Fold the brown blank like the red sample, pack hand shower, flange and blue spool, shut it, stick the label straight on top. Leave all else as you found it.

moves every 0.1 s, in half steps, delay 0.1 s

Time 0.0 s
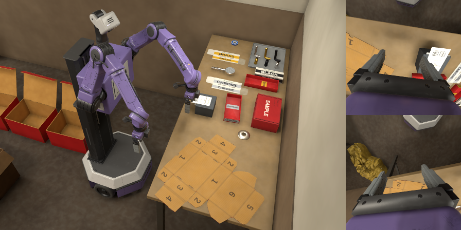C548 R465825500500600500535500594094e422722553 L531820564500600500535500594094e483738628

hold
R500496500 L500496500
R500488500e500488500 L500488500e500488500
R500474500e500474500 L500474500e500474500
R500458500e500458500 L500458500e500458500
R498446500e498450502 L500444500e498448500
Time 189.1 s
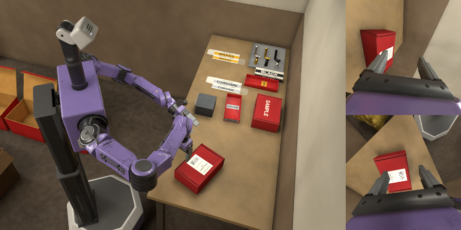C548 R514808472500600500426500567080e477734399 L534809513570534438526406477080e433794604

hold
hold
hold
L500500500
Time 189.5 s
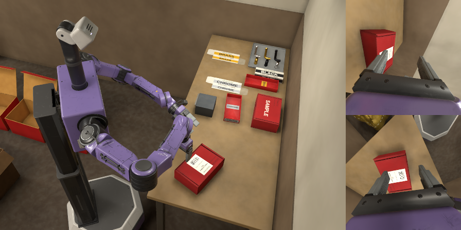C548 R514808472500600500426500567080e477734399 L534809513570534438525406477080e433794603

hold
R500500500
hold
hold
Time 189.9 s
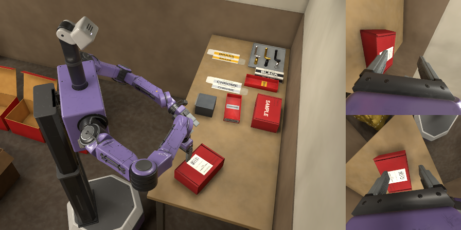C548 R514808472500600500426500567080e477734399 L534809513570534438525406477080e433794603

hold
hold
hold
hold
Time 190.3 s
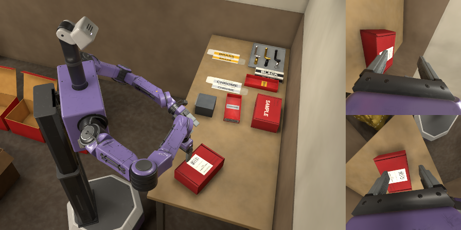C548 R514808472500600500426500567080e477734399 L534809513570534438525406477080e433794603

done
